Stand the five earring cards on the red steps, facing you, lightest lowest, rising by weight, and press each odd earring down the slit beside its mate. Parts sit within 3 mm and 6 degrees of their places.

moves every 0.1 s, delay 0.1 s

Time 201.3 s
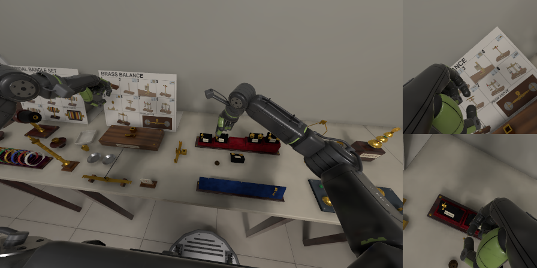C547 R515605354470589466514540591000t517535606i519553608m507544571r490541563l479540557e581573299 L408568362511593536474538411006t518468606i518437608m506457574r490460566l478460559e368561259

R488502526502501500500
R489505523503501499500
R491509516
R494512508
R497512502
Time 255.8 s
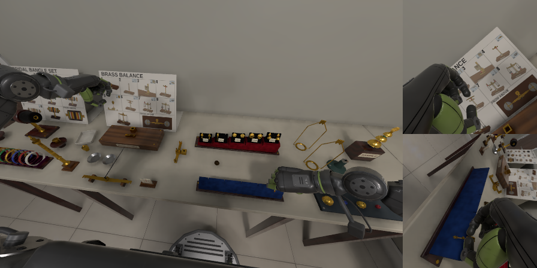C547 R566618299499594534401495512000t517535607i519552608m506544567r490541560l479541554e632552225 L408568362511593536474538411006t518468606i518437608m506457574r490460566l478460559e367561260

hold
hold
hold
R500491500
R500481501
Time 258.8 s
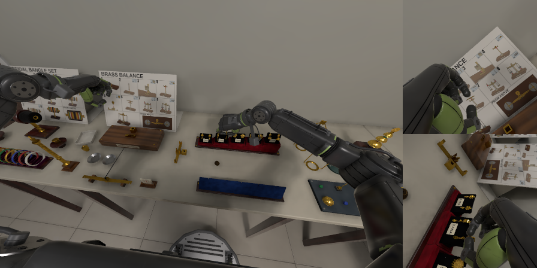C547 R528613360505594534402498520000t517535607i519552608m506544567r490541560l479541554e601572288 L408568362511593536474538411006t518468606i518437608m506457574r490460566l478460559e367560259

R501504499501503503500
R501504500501503503500
R501503501500502503500
R501503503
R501502502500500500500
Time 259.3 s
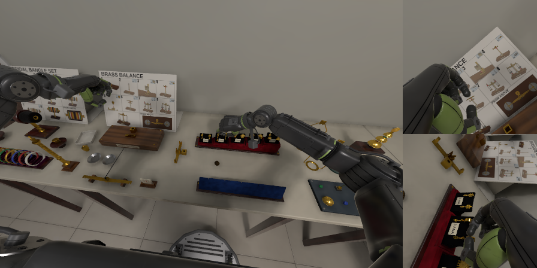C547 R528615360502594535403493525000t517535607i519552608m506544567r490541560l479541554e602575286 L408568362511593536474538411006t518468606i518437608m506457574r490460566l478460559e367560259

hold
hold
hold
Rt501504498m500500499r499501499
hold
hold
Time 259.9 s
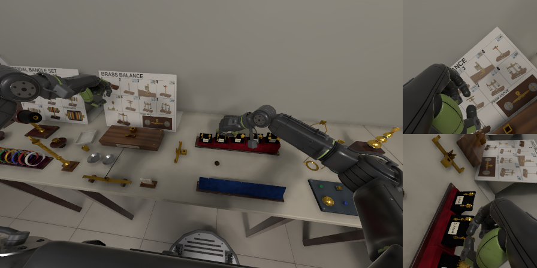C547 R528616361502594535403493524000t517535607i519552608m506544566r490541559l479541553e601575286 L408568362511593536474538411006t518468606i518437608m506457574r490460566l478460559e367560259

R501498498
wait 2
R501499499
hold
R501500500
hold
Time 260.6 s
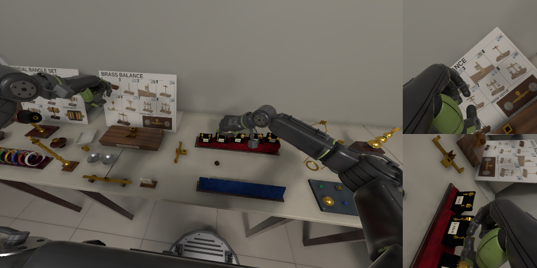C547 R528615361502594535403493525000t518535607i519553608m506544566r490542559l479541553e602575286 L408568362511593536474538411006t518468606i518437608m506457574r490460566l478460559e367560259

R501499500
hold
R501499499
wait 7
R501500498
R501501498
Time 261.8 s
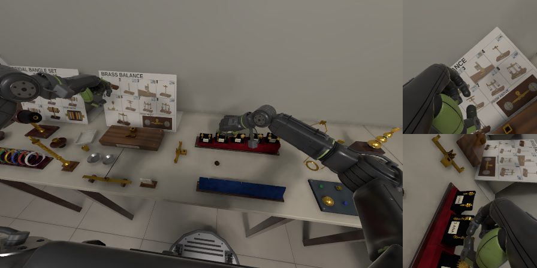C547 R528616361502594535403493525000t518535607i519553608m506544566r490542559l479541553e601575286 L408568362511593536474538411006t518468606i518437608m506457574r490460566l478460559e367560259

R500501498
R500501499
R500501498
R501501498
hold
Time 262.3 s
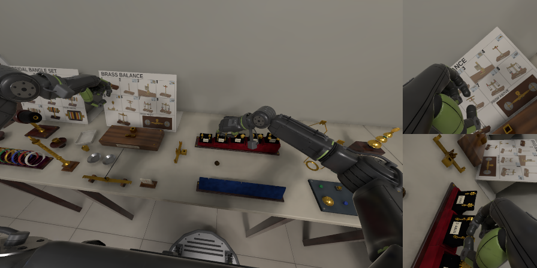C547 R528617361502594535403493525000t518535607i519553608m506544566r490542559l479541553e601576286 L408568362511593536474538411006t518468606i518437608m506457574r490460566l478460559e367560259

R501501498
R501499499
hold
hold
hold
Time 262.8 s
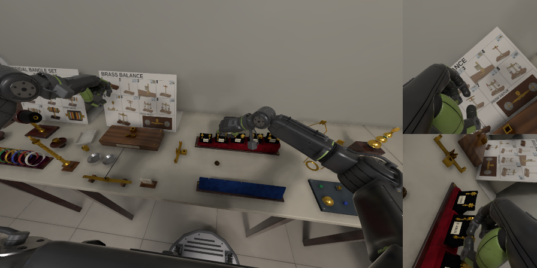C547 R528617361502594535403493525000t518535606i519553608m506544566r490542559l479541553e601576286 L408568362511593536474538411006t518468606i518437608m506457574r490460566l478460559e367560259

hold
hold
R500497500
R500496500
hold
hold
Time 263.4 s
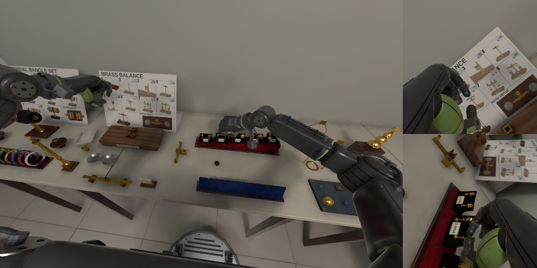C547 R528616361502594535403493525000t518535606i519553608m506544566r490542559l479541553e601576286 L408568362511593536474538411006t518468606i518437608m506457574r490460566l478460559e367560259

R501499499
hold
hold
hold
R501500499
hold
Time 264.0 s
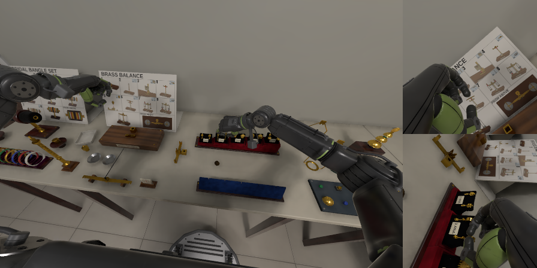C547 R528616361502594535403493525000t518535606i519553608m506544566r490542559l479541553e601576286 L408568362511593536474538411006t518468606i518437608m506457574r490460566l478460559e367560259

R500501498
hold
R500500498
R501500498
R501501498
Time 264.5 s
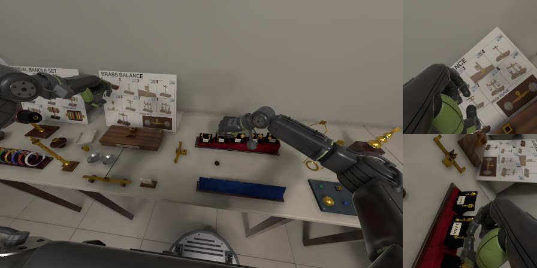C547 R528617361502594535403493525000t518535606i519553608m506544566r490542559l479541553e601576286 L408568362511593536474538411006t518468606i518437608m506457574r490460566l478460559e367560259

hold
R501500499
R501500498
R501501498
hold
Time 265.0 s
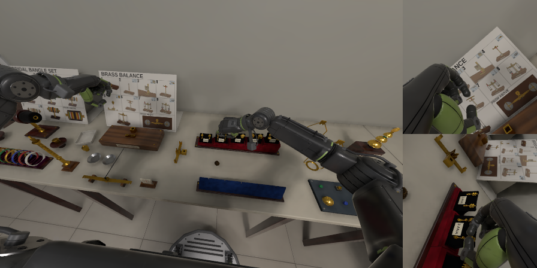C547 R528618360502594535403493525000t518535606i519553608m506544566r490542559l479541553e601576286 L408568362511593536474538411006t518468606i518437608m506457574r490460566l478460559e367560259

R501501499
hold
R501499499
hold
hold
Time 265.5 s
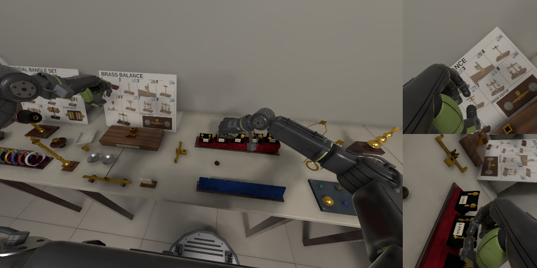C547 R528618360502594535403493525000t518535606i519553608m506544566r490542559l479541553e601577286 L408568362511593536474538411006t518468606i518437608m506457574r490460566l478460559e367560259

hold
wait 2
Rt501503499
Rt500501500i500498499
Rt500499500i500501500
Rt500497500i500503500
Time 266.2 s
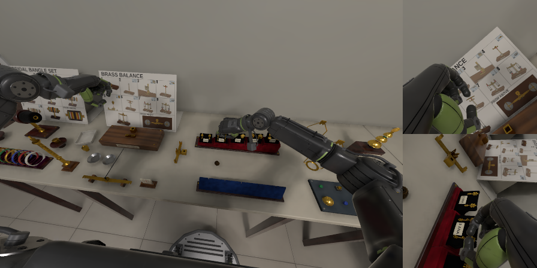C547 R528618360502594535403493525000t518535607i519553608m506544566r490542559l479541553e601576286 L408568362511593536474538411006t518468606i518437608m506457574r490460566l478460559e367560259

Rt500495501i500505500
Rt500496500i499508500m500499503r500500502l500500502
Rt500499500m500499505
Rm500500506
R500499499m500500505r500500502l500500502
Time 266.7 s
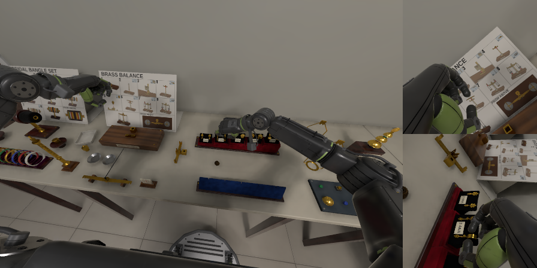C547 R528618360502594535403493525006t518531607i519560608m506543569r490541560l478541555e601576286 L408568362511593536474538411006t518468606i518437608m506457574r490460566l478460559e367560259

Rt500501500
Rr500500502
Rr500500502l500500502
Rr500500502
hold
R501496496r500499501l501499501
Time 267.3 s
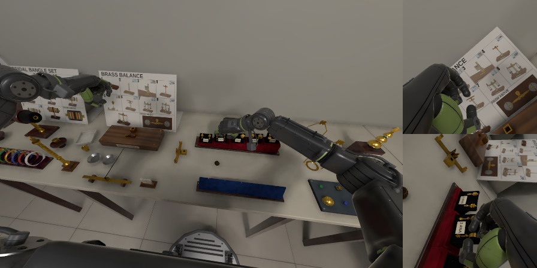C547 R528618360502594535403493525005t518532607i518561608m506543574r490541564l478541558e601576286 L408568362511593536474538411006t518468606i518437608m506457574r490460566l478460559e367560259

R500491493r500499501
R500484493
R500478495r500499501l501499501
R501473497r500500501
R501469498
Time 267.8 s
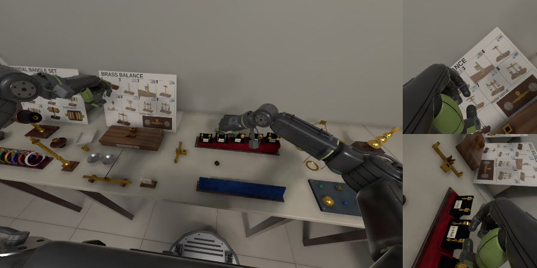C547 R527611358502594535403493524005t518532607i518562608m506543574r490540566l479539560e603574286 L408568362511593536474538411006t518468606i518437608m506457574r490460566l478460559e367560259

R503462498
R507454497
R517456494500504502500
R527467489501510503500
R537477485501514505500e528489474
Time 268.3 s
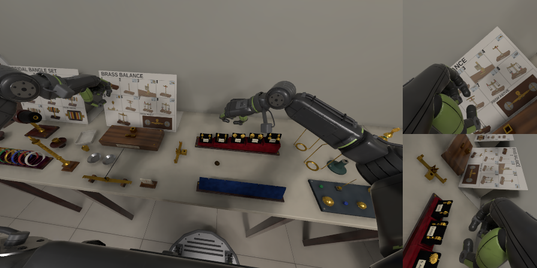C547 R532591356502594535404491528005t518532607i518562608m506543574r490540566l479539560e606566286 L408568362511593536474538411006t518468606i518437608m506457574r490460566l478460559e368560259

R544483483501516506500
R549486482501517506500
R549487481501517505500
R549488481501516505500
R549488482501516505500
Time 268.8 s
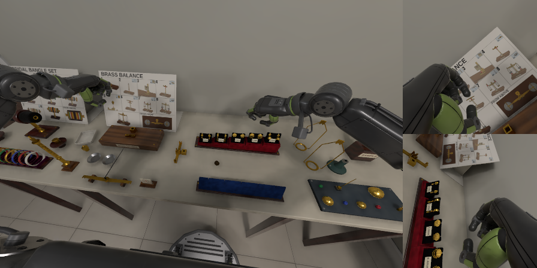C547 R556582347504593536418482555005t518532607i518562608m506543574r490540566l479539560e621561267 L408568362511593536474538411006t518468606i518437608m506457574r490460566l478460559e367560259

R548489482501516505500
R546489482501516505500
R536491486501512504500
R525493490501508503500
R514497495500505501500
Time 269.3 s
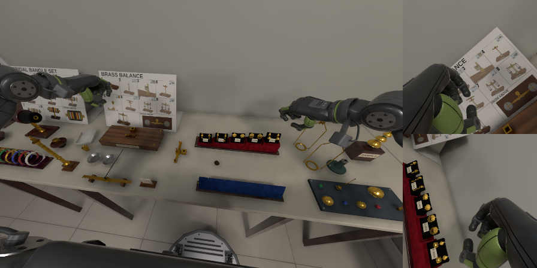C547 R578577339506593537437474573005t518532607i518562608m506543574r490540566l479539560e630556244 L408568362511593536474538411006t518468606i518437608m506457574r490460566l478460559e367561260

hold
R500499499
hold
hold
hold
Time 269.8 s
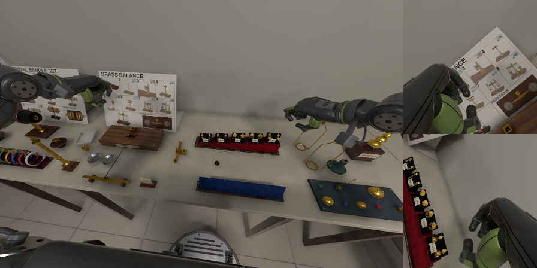C547 R580577338507593537440474576005t518532607i518562608m506543574r490540566l479539560e631555241 L408568362511593536474537411006t518468606i518437608m506457574r490460566l478460559e367561259

hold
hold
R500499499
hold
hold
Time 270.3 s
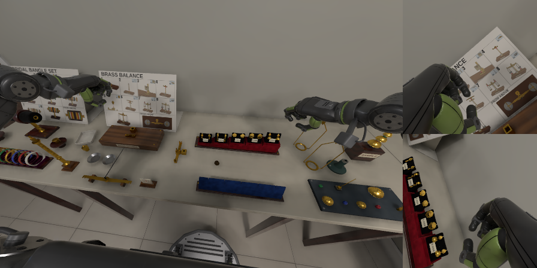C547 R580577338507593537440474575005t518532607i518562608m506543574r490540566l479539560e631555241 L408568362511593536474537411006t518468606i518437608m506457574r490460566l478460559e367561259

hold
hold
hold
hold
hold
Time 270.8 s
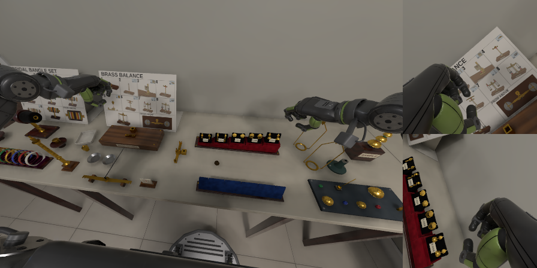C547 R580577338507593537440474575005t518532607i518562608m506543574r490540566l479539560e631555241 L408568362511593536474538411006t518468606i518437608m506457574r490460566l478460559e367561259

done
